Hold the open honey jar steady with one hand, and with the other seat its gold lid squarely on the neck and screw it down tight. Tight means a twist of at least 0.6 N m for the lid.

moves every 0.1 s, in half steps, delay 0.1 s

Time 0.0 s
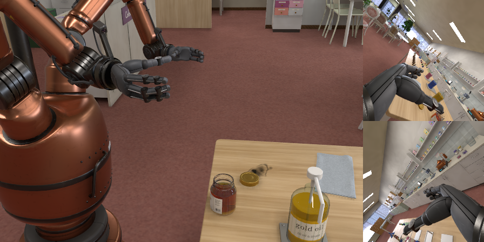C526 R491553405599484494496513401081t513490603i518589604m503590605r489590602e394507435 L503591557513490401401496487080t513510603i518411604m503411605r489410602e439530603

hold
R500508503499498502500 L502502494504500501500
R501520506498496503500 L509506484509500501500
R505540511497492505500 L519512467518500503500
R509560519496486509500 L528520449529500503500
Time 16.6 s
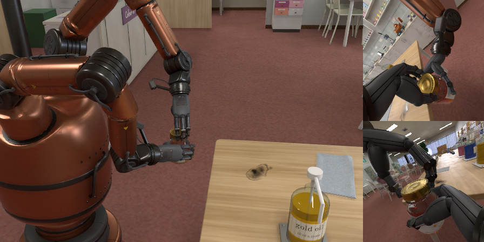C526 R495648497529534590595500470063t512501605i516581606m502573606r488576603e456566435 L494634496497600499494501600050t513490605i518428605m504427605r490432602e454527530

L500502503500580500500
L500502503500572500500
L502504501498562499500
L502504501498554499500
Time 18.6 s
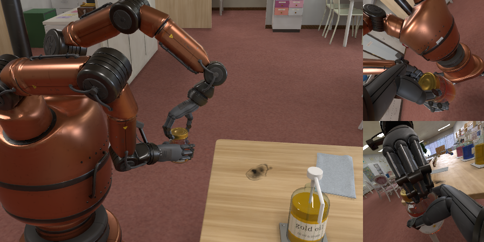C526 R495648498530534589595500468063t511501605i517580606m502574606r488576603e456566436 L495634496498600500597502526050t526490604i514426605m501427605r490433603e462547517

Lt493518499i501487499m501486500r500486500
Lt491517500i502487499m502485500r500486500
R500498500500498500500 Lt491510500i503493500m502494500r499491499
Lt494500500i502503501m501503500
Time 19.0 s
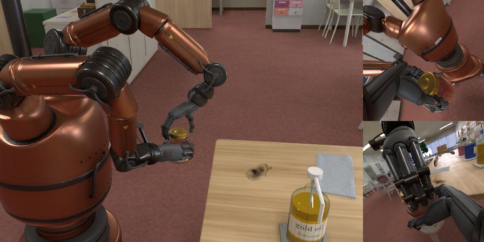C526 R495648498528534590595500470063t510501605i518580607m503574606r488577603e456565435 L495635496499600501597501524079t520505604i515412604m502414605r490420603e462548516

L499492502t496497500i501506501
L499484502
L499472502
Rt502534499 L499460502500498500500
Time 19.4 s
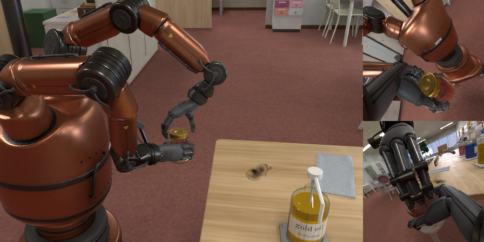C526 R495648498528534590595500470063t510501605i518580607m503574606r488577603e456565435 L495633496499600501597501524075t514505604i517417605m503417605r489417602e461547516

R503496492500504500500 L497448508500492500500
R508496481498508499500 L496438517500484500500
R517496465498514499500t503534499i500487502m501485498 L498428528500472500500
R528498449500520500500 L496424537500464500500
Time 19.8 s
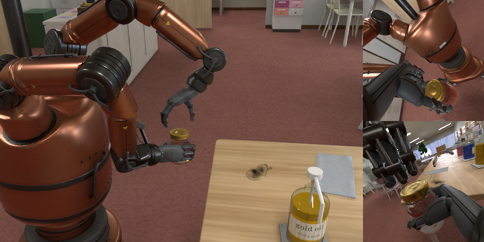C526 R496648496530534589595500468064t510500605i518580607m503574606r488577603e456565435 L495623498499600501595501530075t513505604i517417605m503417605r489417602e458539519

R536498435500524500500 L495430538500462500500
R541498424500530500500 L495440535500464500500
R546498417499532502500e490496486 L495454528500470500500
R548498414499534502500t504534499i499485502 L496468519502480501500
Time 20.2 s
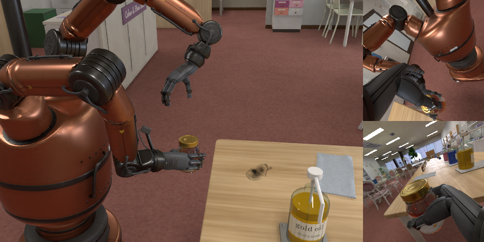C526 R504648482546534582587500451065t510500605i518582606m503574607r488576603e453565430 L494608506499600500584501555075t513505604i517417605m503417605r489417602e453527528

R549498412500534500500 L499484509502490501500
R550498411500536500500
R549498412500536500500
R547498416498534499500
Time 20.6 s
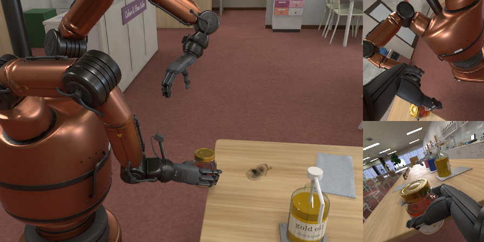C526 R516648462565534568572500431064t512500605i516581606m503573607r488576603e451565427 L494603508499600500578501563075t513505604i517417605m503417605r489417602e451523530

R539504430498528499500
R531508446499522502500
R520514465499516502500
R510518482500508500500
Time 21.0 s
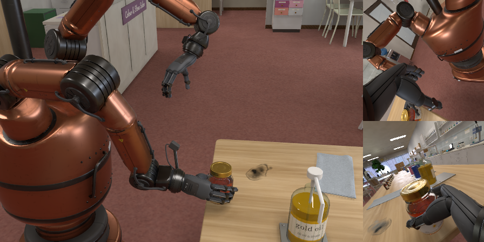C526 R525649446578534552556500417064t512500605i516581606m503573607r488576603e451567425 L494604508498600500578501562075t513505604i517417605m503417605r489417602e451523530

R502520494
R500516497
R499512502
R499508502
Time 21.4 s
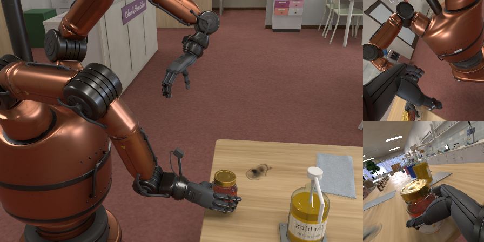C526 R526654443580534550553500415064t512500605i516581606m503573607r488576603e451571425 L494604508498600500578501562075t513505604i517417605m503417605r489417602e451523530

hold
hold
hold
R499502502t500521501i501492502m500491499r501494500 L499498502
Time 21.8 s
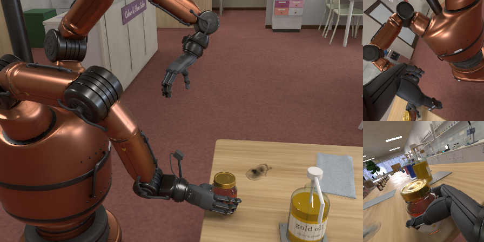C526 R526655443580534550553500415064t513500605i516581606m503573607r488576603e452573425 L494603508498600500578501562075t513505604i517417605m503417605r489417602e451523530

Rt500503500i500499500m500498500r500499500
Rt500498500i500501500m500502500r500502500
Rt500498500i499500500m500504500r499504500
R499500502t501497500i500501500m500512499r500512500
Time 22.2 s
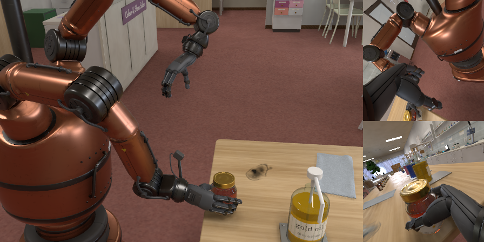C526 R526655443580534549553500415070t512497605i517585606m503574607r489576603e452573425 L494603509499600500578501562075t513505604i517417605m503417605r489417602e451523530

Rt501496499i500502499m500516498r500511500
Rt501496499i501502499m500511499r501508499
Ri501503499m500505499
Ri501504499
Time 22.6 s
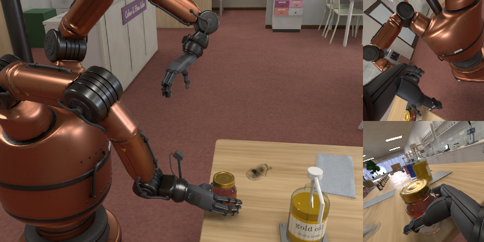C526 R526655443580534550553500415081t513490603i517587605m503589606r489588603e452573425 L494603509498600500578501562075t513505604i517417605m503417605r489417602e451523530

hold
R498498499
R492496494t500501500i500499500
R482490487500502500500
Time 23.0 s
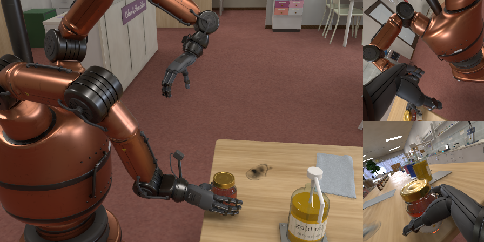C526 R526655444580534550553500415081t513489603i518590604m503590605r489590602e452573425 L494603509498600500578501562075t513505604i517417605m503417605r489417602e451523530

R471486482
R463482476
R458482473e484472484
R456478472e481470482
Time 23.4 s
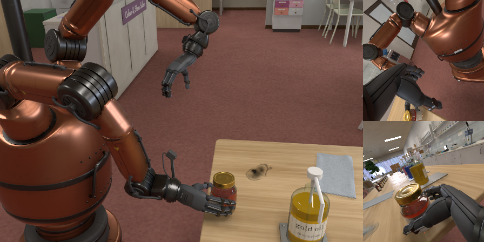C526 R520653440580534549552500415081t513490603i518589604m503590605r489590602e449569422 L494603509498600500578501562075t513505604i517417605m503417605r489417602e451523530

R453470472
R449464469
R449460469
R456462472
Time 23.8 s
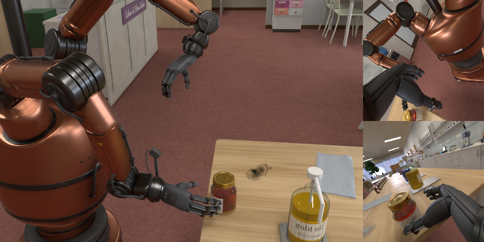C526 R512648434580534549552500415081t513490603i518589604m503590605r489590602e444561417 L494603509498600500578501562075t513505604i517417605m503417605r489417602e451523530

R468470480
R479480488
hold
R497498498
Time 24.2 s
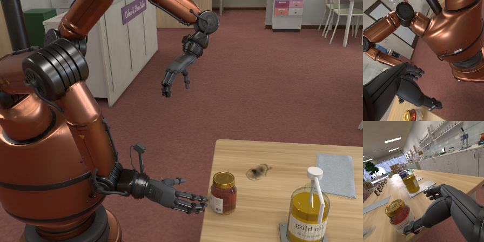C526 R503641429580534549552500415081t513490603i518589604m503590605r489590602e438554414 L494603509498600500578501562075t513505604i517417605m503417605r489417602e451523530

hold
hold
hold
hold
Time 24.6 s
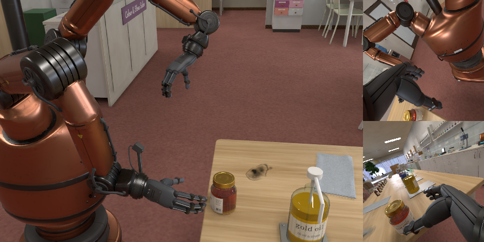C526 R502640429580534549552500415081t513490603i518589604m503590605r489590602e438554414 L494603509498600500578501562075t513505604i517417605m503417605r489417602e451523530

hold
hold
hold
hold
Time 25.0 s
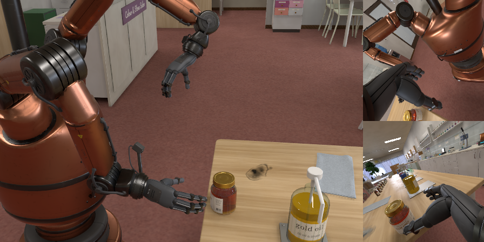C526 R502640429580534549552500415081t513490603i518589604m503590605r489590602e438554414 L494603509498600500578501562075t513505604i517417605m503417605r489417602e451523530

hold
hold
hold
hold
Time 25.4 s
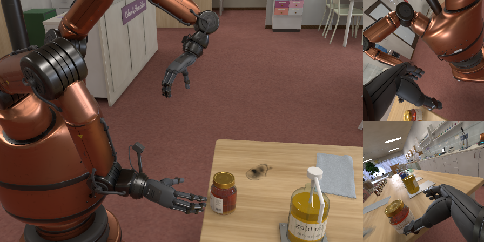C526 R502640429580534549552500415081t513490603i518589604m503590605r489590602e438554414 L494603509498600500578501562075t513505604i517417605m503417605r489417602e451523530

done
